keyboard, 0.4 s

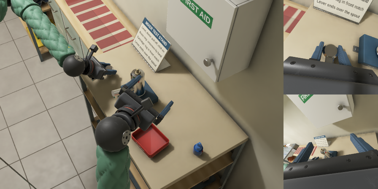R 24 727 570, 50 26 83, 77 31 -56, 110. L -155 1053 962, 62 62 48, 61 0 -79, 40. Base. Camera 1090, -1 79 61, 100 1 0

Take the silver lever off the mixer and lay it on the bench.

L> f16 x39
